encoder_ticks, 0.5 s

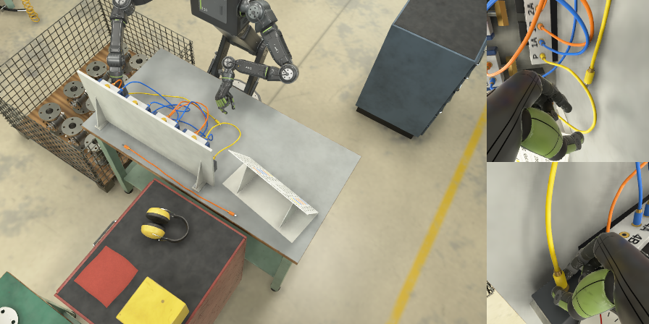R joints 76 34 -95 65 -99 40 96, 665 -224 859, 68 -32 -66, -9 86 -50, 4, tips 20 32 123, 16 59 124, 6 43 70, -10 40 62, -21 40 56. L joints 31 55 -75 134 -13 -98 37, 378 283 865, 24 70 -67, -95 32 0, 17, tips 15 -24 124, 15 -70 125, 6 -44 74, -10 -40 66, -21 -39 59. Torso joints 445. Base. Camera 1389 955 2550, -42 -24 -88, -54 84 3
2914,2435,963,2791,924,2501,3139,4,20,32,123,16,59,124,6,43,70,-10,40,62,-21,40,56,2405,2674,1198,3571,1898,936,2472,17,15,-24,124,15,-70,125,6,-44,74,-10,-40,66,-21,-39,59,445,0,0,2048

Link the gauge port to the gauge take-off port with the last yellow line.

2911,2502,924,2934,720,2432,3359,15,14,26,125,15,67,126,6,43,74,-10,40,66,-21,39,60,2403,2675,1196,3570,1894,937,2474,17,15,-24,124,15,-70,125,6,-44,74,-10,-41,65,-21,-39,59,447,0,0,2048
